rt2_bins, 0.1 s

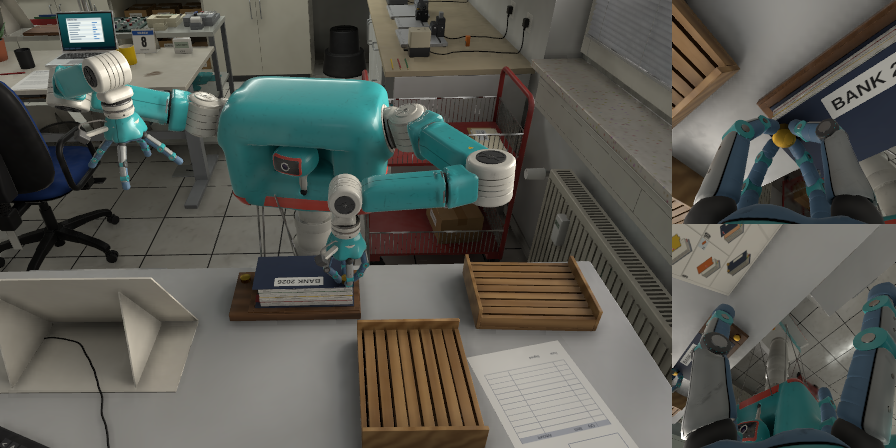R 357 -302 1063, -1 2 -100, -98 -19 1, 126, tips 0 -72 124, 96 0 109, 0 72 124, -96 0 109. L 397 170 844, 0 0 -100, 34 -94 0, 19, tips 0 16 122, 16 0 122, 0 -16 123, -16 0 123. Base. Camera 1230 325 1583, -80 -17 -57, -19 98 -2

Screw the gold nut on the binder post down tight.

0 128 128 128 128 128 128 0 128 128 128 128 128 128 128 128 128 128 128 128 128 128 128 128 127 105 247 128 128 128 128 128 128 128 128 128 128 128 128 128 128 128
